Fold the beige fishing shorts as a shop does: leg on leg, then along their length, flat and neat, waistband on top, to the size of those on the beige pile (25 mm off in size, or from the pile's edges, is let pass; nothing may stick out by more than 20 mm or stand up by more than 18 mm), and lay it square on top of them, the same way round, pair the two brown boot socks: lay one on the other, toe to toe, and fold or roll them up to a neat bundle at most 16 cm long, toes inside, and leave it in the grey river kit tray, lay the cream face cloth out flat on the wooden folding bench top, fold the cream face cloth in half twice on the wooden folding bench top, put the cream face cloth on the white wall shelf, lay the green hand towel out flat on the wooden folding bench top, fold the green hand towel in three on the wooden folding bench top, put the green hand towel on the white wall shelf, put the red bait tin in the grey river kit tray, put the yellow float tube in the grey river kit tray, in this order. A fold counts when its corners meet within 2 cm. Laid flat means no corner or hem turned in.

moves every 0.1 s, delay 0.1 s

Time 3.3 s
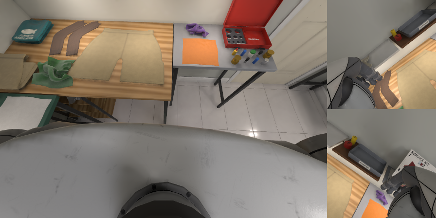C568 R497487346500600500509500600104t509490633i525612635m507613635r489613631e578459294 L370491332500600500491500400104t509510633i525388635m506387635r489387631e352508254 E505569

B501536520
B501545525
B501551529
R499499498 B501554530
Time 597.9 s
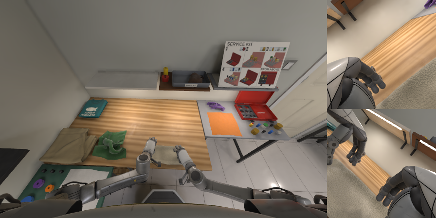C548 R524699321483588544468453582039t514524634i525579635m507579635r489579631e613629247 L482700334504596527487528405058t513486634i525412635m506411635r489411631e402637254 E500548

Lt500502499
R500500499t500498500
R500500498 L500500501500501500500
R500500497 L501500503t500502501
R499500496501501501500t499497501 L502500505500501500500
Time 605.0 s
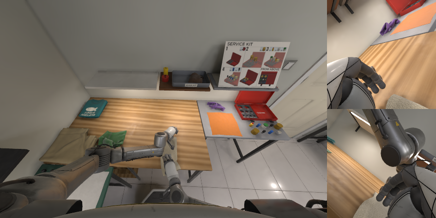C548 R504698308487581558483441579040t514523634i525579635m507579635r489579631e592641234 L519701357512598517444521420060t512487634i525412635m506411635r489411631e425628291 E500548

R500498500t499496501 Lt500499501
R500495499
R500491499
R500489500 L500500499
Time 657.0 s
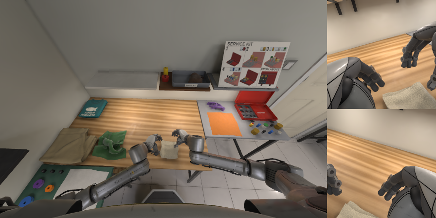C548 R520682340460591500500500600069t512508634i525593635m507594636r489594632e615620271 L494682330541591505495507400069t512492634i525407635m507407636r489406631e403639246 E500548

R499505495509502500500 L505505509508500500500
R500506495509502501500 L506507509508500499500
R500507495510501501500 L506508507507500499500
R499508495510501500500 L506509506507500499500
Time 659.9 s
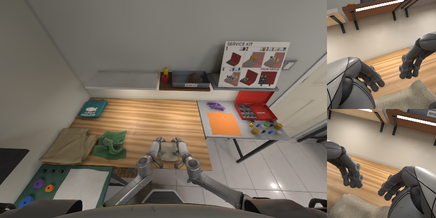C548 R519697332461585534504464593068t512510634i525594635m507594636r489594632e601637239 L499697332542585531495536407068t512490635i525407635m507407636r489406631e422645229 E500548

R499500488502500500500t499495500 L499499489
R499500488 L499500489502500500500
R499500488 L499500489
R499500489502500500500t499494499 L499500488
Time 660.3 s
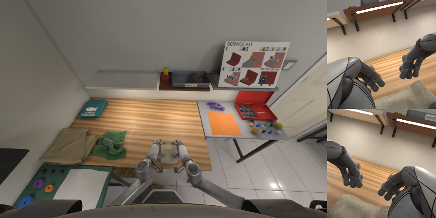C548 R518696328461585536504462592068t512510634i525594635m507594636r489594632e601637234 L499696328542585533495538408069t512492634i525407635m507407636r489406631e424644222 E500548

R499500489 L499499489502500499500e502498488
R499500489 L498500489e501498488
R499500488501500500500t499494500 L498500489e500498490
R499500488502500500500 L499499489501500500500e499498491
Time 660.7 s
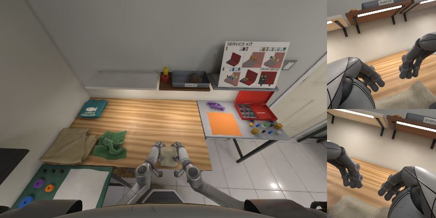C548 R518696324461584538504461592069t512508634i525594635m507594636r489594632e601637231 L499696324542584534495540408069t512492634i525407635m507407636r489406631e425644217 E500548

R499500488502500500500 L499499489502500500500e498498491
R499500489 L499499489e496498493
R499500489501500500500 L499500489502500500500t499504500e493498495
R499500488502500500500 L499500489e492498496
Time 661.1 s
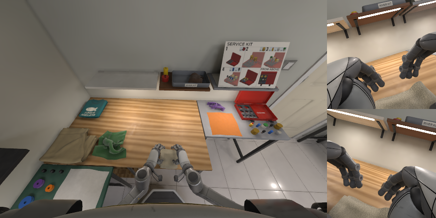C548 R517696319461583539504459591069t512508634i525594635m507594636r489594632e601636228 L498696319542583536495541409069t512492634i525407635m507407636r489406631e424643214 E500548

R499500488 L499499489501500499500
R499500489502500500500 L499499489502500499500
R499500489 L499499489
R499500488501500500500 L499499489501501500500
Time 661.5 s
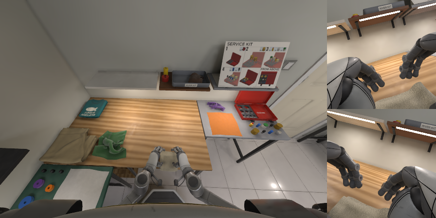C548 R517696315461582541504457590070t512508634i525594635m507594636r489594632e602636225 L498696315542582538496543410069t512492634i525407635m507407636r489406631e421642212 E500548

R499500488501500500500 L499499489501501500500t500503499
R499500489502500500500 L499500489502500500500
R499500491 L499500491
R499501493 L499500494
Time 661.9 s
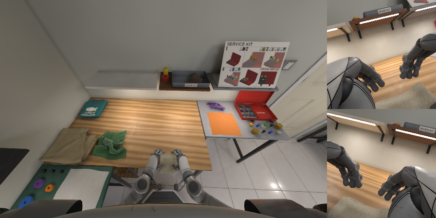C548 R517695311461582543504455589070t512508634i525594635m507594636r489594632e602635222 L498696311542582539495545411070t512492633i525407635m507407636r489406631e418641210 E500548

hold
hold
Rt499496499
Lt500502501
R500499499t499493499i500503500m500503500r500503500 L500499499t499503501i500498501m500498500r500498500
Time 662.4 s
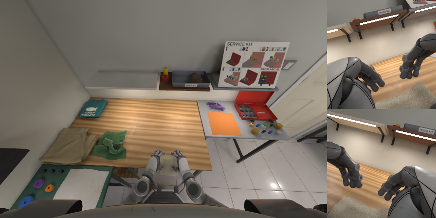C548 R517696309461581543504455589070t512508634i525594635m507594636r489594632e603635221 L497696310542582539495545411070t512493633i525407635m507407636r489406631e417640210 E500548

R500497499501500500500t498489499i500506500m500506500r500506500 L500496499501500500500t499507501i500494501m500494500r500494500
R500493498503500500500t498485499i500509500m500509500r500509500 L500493498502500499500t498512499i500492500m500491500r500491500
R500489496504500500500t497483498i500510500m500510500r500510500 L500489497504500499500t498515499i500490500m500490500r500489500
R500487495504500500500t498485498i500509500m500509500r500509500 L499487496504500500500t498515498i500491500m500490500r500490500
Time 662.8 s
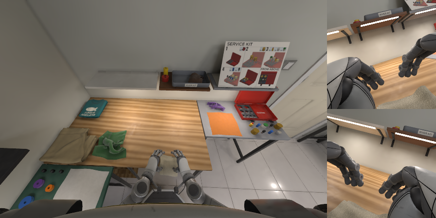C548 R517694309461580545504453588089t510496633i525601636m507601636r489602632e603635221 L497694309543581541496547412086t510501634i525399636m507399636r489399631e416640209 E500548

R499488494504500500500t499493499 L499488494504500500500t499507499i500494500r500494500
R499490493505500500500t501504502 L500490492505500500500t500498501
R499492491506500500500t501508502 L500492491506500500500t501495501
R499494489507500499500t501507502 L499494489507500499500
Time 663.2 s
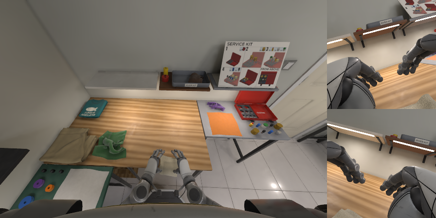C548 R517689307461577550504447585104t509488632i525609635m507608636r489609632e604634219 L497689307542578546496553415102t509510633i525391636m507391636r489391631e412639209 E500548

R499495486507500500500 L500495486508501499500
R499495484507500500500 L500495485507501499500
R500496484507500500500 L500496484507500499500
R500498484507500500500 L500498484507500500500
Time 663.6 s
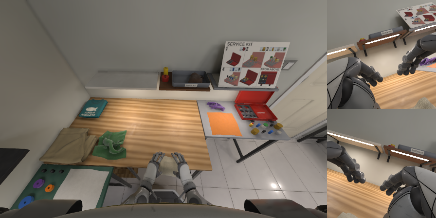C548 R517686301462572558504439579099t509494634i525609635m507608636r489609632e606633217 L497686301544572554496562421099t509507633i525391636m507391636r489391631e406637211 E500548

R499500485508500500500 L500501485507500500500
R499502486508500499500 L499502486508500499500
R498505486508499499500 L499505486508500499500
R498508486508499500500 L499508486508501500500
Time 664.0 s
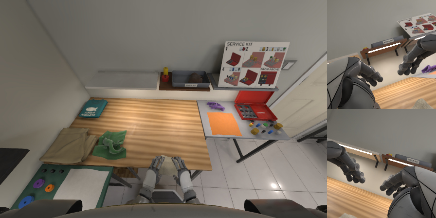C548 R516686295463565566503430571099t509494634i525609635m507608636r489609632e606632216 L497686295544565562497570429099t509507633i525391636m507391636r489391631e404636212 E500548

R498510487508500500500 L499510487508501500500
R499511489508500500500 L499511489508500499500
R499512492507500500500 L500512492507500499500
R500512495506500499500 L500512495506500500500e509504503
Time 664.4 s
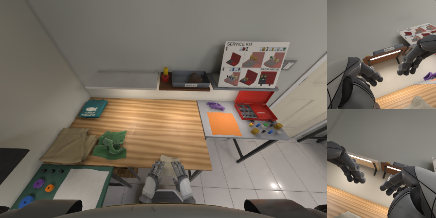C548 R516690290462556573503421562099t509494634i525609635m507608636r489609632e603634217 L497690290545556570497579438099t509507633i525391636m507391636r489391631e404637215 E500548

R500512497505500499500 L500512496505500500500
R500513497504500500500 L500513497504500500500
R499514497503500500500 L499514498503500500500
R499514498503500500500 L500514498503500500500e508505512
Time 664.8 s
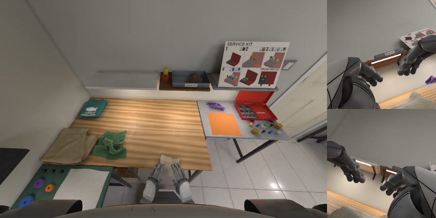C548 R516696289462551577503417556099t509494634i525609635m507608636r489609632e598637220 L496696289545551574497583444099t509507633i525391636m507391636r489391631e408639217 E500548

R500512498 L500512498e507504513
R500508499502500500500 L500509499502500500500e505503511
hold
R500501500
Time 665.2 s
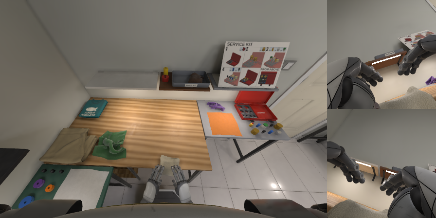C548 R516700288462548579503415552099t509494634i525609635m507608636r489609632e594639222 L497700288545548576498585448099t509507633i525391636m507391636r489391631e412641222 E500548

hold
L500500500
hold
R500502500 L500502501
R501504500 L501503501
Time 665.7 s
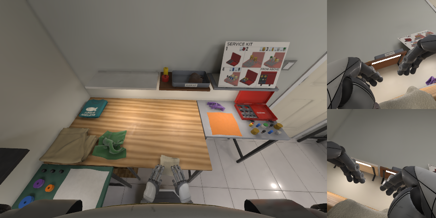C548 R516700289462548579503415553099t509494634i525609635m507608636r489609632e594639222 L497700289545548575498585447099t509507633i525391636m507391636r489391631e412641222 E500548

R502506501 L502505501
R502507501 L503506502
R502508502 L503507503
R503508502 L503506503
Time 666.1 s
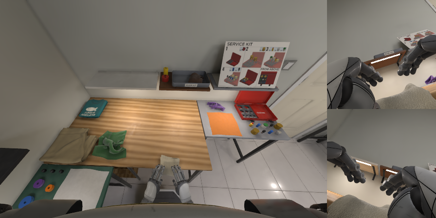C548 R517703289462548579503415553099t509494634i525609635m507608636r489609632e593640223 L498703290545548576498585448099t509507633i525391636m507391636r489391631e414642224 E500548

R503506503 L502506503
R502505503 L502505504
R501504503 L501504504
R501503503 L501502504
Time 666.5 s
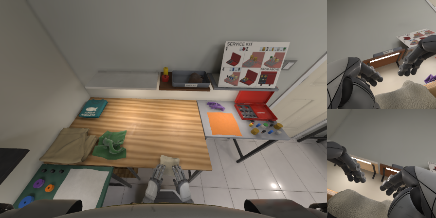C548 R518706290462548579503415553099t509494634i525609635m507608636r489609632e591640225 L499705291545548576498585448099t509507633i525391636m507391636r489391631e417643226 E500548

R501502504 L501502505
R501501504 L501501505
R500500505 L501500506
R500499506 L500500507
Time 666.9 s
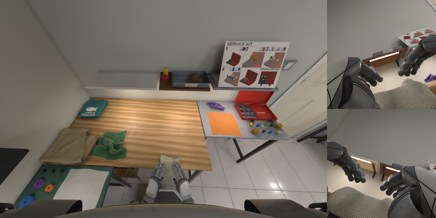C548 R518707292462548579503415553099t509494634i525609635m507608636r489609632e591641226 L499706293545548575498585447099t509507633i525391636m507391636r489391631e418644227 E500548

R500499508 L500500508
R501500508 L500500508
R501500509 L501499508
R501499508 L501499508
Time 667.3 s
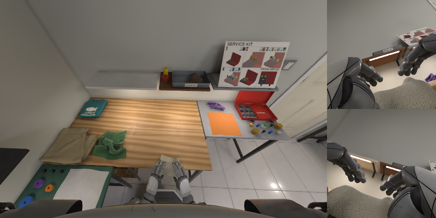C548 R518707296462548579503415553099t509494634i525609635m507608636r489609632e591641228 L499706297545548575498585447099t509507633i525391636m507391636r489391631e418644230 E500548

R500499507 L500500507
R500499506 L500500506
R500500505 L500499504
R500499503 L500499503
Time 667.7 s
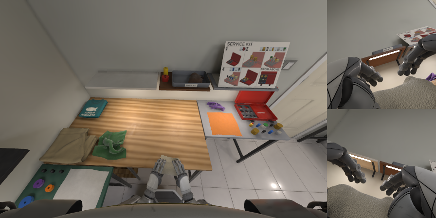C548 R518707299462548579503415553099t509494634i525609635m507608636r489609632e591641230 L500706300545548575498585447099t509507633i525391636m507391636r489391631e419644232 E500548

R500498501 L500498501
R500496500 L500496500
R500494499 L500494499
R500492499 L500492499
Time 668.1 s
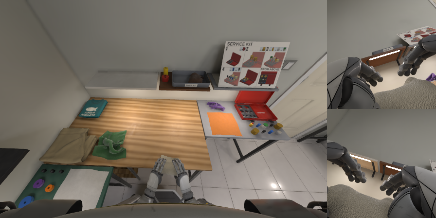C548 R519706300462548579503415553099t509494634i525609635m507608636r489609632e591641230 L500705301545548575498585447099t509507633i525391636m507391636r489391631e418644232 E500548

R500491500 L500491499
R500491500 L499491500500500500500
R500491499 L500491500
R500491499 L500491499
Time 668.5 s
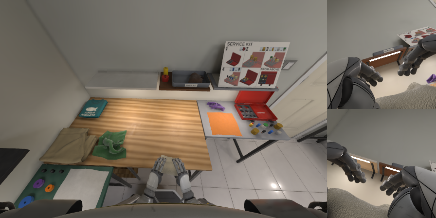C548 R519702300462548579503415553099t509494634i525609635m507608636r489609632e594640229 L500702301545548575497585447099t509507633i525391636m507391636r489391631e416643231 E500548

R500492499 L499492499
R500492499 L499493499
R500493499 L500494499
R500493499 L500493499
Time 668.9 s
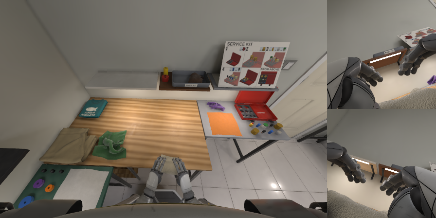C548 R519699300462548579503415553099t509494634i525609635m507608636r489609632e596639228 L499699301545548575497585447099t509507633i525391636m507391636r489391631e413643230 E500548

R500492499 L500493499
R500492499 L500493499
R500494499 L500495499
L500496499
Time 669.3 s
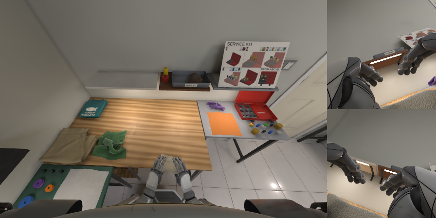C548 R519696299462548579503415553099t509494634i525609635m507608636r489609632e598638227 L500696301545548575497585447099t509507633i525391636m507391636r489391631e412642229 E500548

R500498500
hold
hold
R499500499r500501500 Lt500501501
R499501498t501503500i500496500m500497500r500498500 L500501499t500500501i500503500m500503500r500503500
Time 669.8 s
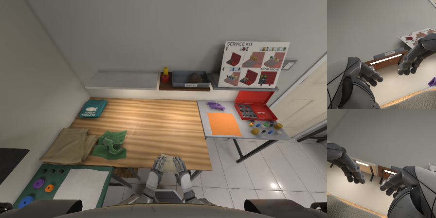C548 R519695300462548579503415553099t509493634i525609635m507608636r489609632e599638227 L500695301545548575498585447099t509507633i525391636m507391636r489391631e411642229 E500548

R500502498t501507500i500493500m500494500r500494500 L499502498t501496500i500506500m500507500r500507500
R500502498t502509500i500491500m500491500r500490499 L499502498t501493500i500509500m500510500r500510500
R500502498t502510500i500490500m500489500r500489500 L500502498t501492500i500510500m500510500r500511500
R500502498t502510500i500490500m500489500r500490500 L500502498t501492500i500510500m500510500r500511500
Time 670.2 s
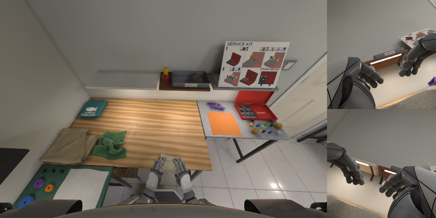C548 R519696299462548579503415553086t510500634i525601636m507603636r489603632e598638227 L499696300545548575498585447088t510502634i525398636m507398636r489398631e412642229 E500548

R500503498t502511500i500489500m500489500r500490500 L500503498t502491500i500510500m500511500r500510500
R500503498t502511500i500489500m500489500r500490500 L500503498t502491500i500510500m500511500r500510500
R500503498t502510500i500489500m500489500r500489500 L500503498t502491500i500510500m500511500r500511500
R500502498t502510500i500489500m500489500r500489500 L499502497t502490500i500510500m500511500r500511500
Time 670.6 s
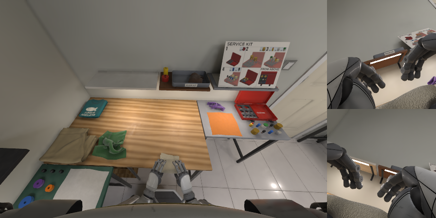C548 R519698298462548579503415553059t512513634i525588636m507588636r489590631e597638227 L500698300545548575498585447064t512492634i525411636m507411636r489411631e413642229 E500548

R499502498t501509501i500489500m500489500r500489500 L499502497t502490500i500511500m500511500r500511500
R499502497t501509501m500489500r500489500 L499503498t502490500i500511500m500511500r500511500
R500502497t502509500i500494500m500494500r500495500 L500503498t502490500i500507500m500506500r500505500
R500503498t501504500i500495500m500496500r500495500 L500502498t502490500i500506499m500505499r500504500
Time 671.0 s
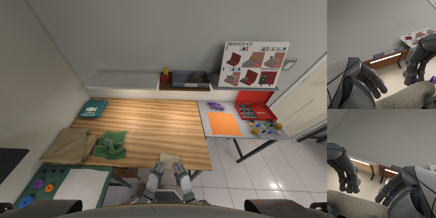C548 R519699298462548579503415553034t514524635i525574636m507574636r489576632e597639227 L499699299545548575498585447039t514480634i525425636m507425636r489426632e413642229 E500548

R500503498t500502499i500499499r500497500 L500502498t500497499i500505499r500504500
R499503498t501515496i499491498m500494498r500493500 L500502498t501485496i499513497m500508498r500507500
R499502498t503529490i498485495m499490496r500493500 L500502498t500499500i501500500m500501500r500501500
R500502498t503529489i498484495m499491496 L500503498t500499501i500497501m500499501r500498500
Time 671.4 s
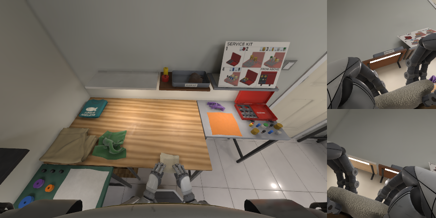C548 R519700297462548579503415553015t516536633i525567634m507568635r489568632e595639227 L499700298545548575498585447016t516467632i524436634m507433634r489433632e414643229 E500548

R500503498t501516494i499490497m500494498r500496500 L500503498t500497500i500502500m500501500r500499500
R500503497t500508497i499494498m500496499 L500503498t502480494i498513496m500507498r500504500
R500502498t499504499i499496499m500497500r500498500 L500502497t502475491i498517495m500509497r500508500
R500502498t499502500i499497500r500498500 L499502497t501486496i499509498m500506499r500508500e503500496
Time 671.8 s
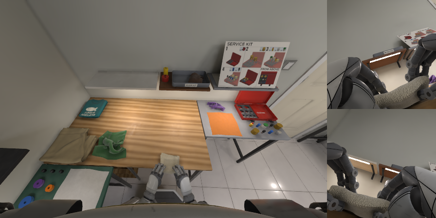C548 R519702296462548579503415553008t517541632i525565634m506566634r489563632e595639227 L499701298545548575498585447012t516464633i524437634m507434634r489432632e415643229 E500548

R500503498t499500500i500499500m500498500 L499503497t500493498i500505499m500503500
R500503497t499500500 L499503498t500495499i500504499r500504499
R500503498t499500500i500499500r500499500 L500503498t500496499r500504499
R500502498t500500501m500499500 L500503498t500498500i500503500
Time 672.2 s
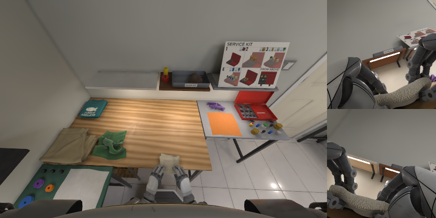C548 R519703296462548579503415552012t516537633i524565635m506565635r489562632e594640227 L499703297545548575498585447010t516464633i525438635m507436635r489439632e416643228 E500548

R500502498t500500501i500500501 L500503498t500499500i500502500m500501500
R500503498 L500503498t500499500
R499503498i500499500m500498500r500498499 L500503498m500502500r500504499
Rr500497499 Lt500498500i500501500r500502499
